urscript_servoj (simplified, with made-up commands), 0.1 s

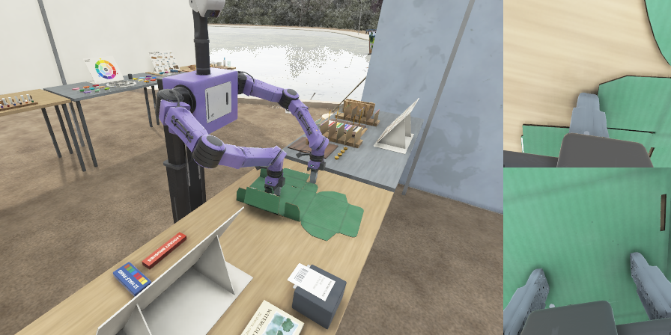R joints 72 26 78 94 -84 -85 97, 443 -56 795, 0 0 -100, 1 -100 0, 90. L joints 73 34 80 75 -76 -80 64, 554 189 792, 0 0 -100, -5 -100 0, 0. Torso joints 793. Base. Camera 833 -1008 1514, -41 77 -48, 88 48 3
right: servoj([1.2501, 0.4568, 1.3567, 1.6469, -1.4716, -1.4844, 1.6918])
right: rq_move(10)
left: servoj([1.2778, 0.5896, 1.3951, 1.3068, -1.3311, -1.3999, 1.1170])
left: rq_move(255)
set_torso([0.793])
set_base([0.000, 0.000, 0.0000])

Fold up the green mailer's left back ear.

right: servoj([1.2299, 0.4483, 1.3524, 1.6192, -1.4903, -1.4617, 1.6752])
left: servoj([1.2792, 0.6101, 1.3980, 1.3444, -1.3702, -1.3537, 1.1233])
set_torso([0.792])
set_base([0.000, 0.000, 0.0002])
